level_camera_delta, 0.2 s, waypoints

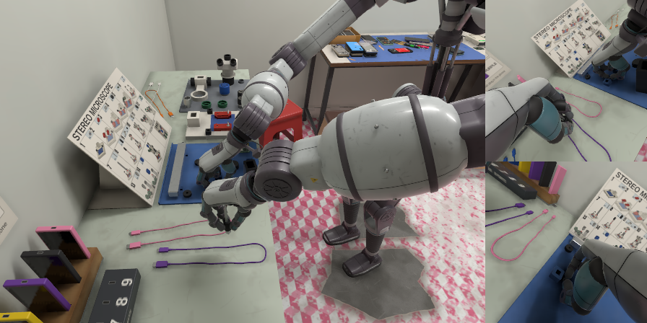R -88 673 662, 0 100 0, -99 0 -15, 0, tips 24 46 134, 27 71 135, 9 54 82. L -39 564 434, 0 100 0, 94 0 -34, 5, tips 22 -44 152, 34 -68 154, 9 -71 154. Base. Camera 1478, 0 65 76, 100 1 0

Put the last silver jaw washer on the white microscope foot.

R500495500500499500501t501508497i501493497m500500497 L500500500500499500495t503476491i497513495m499513493 B500499500
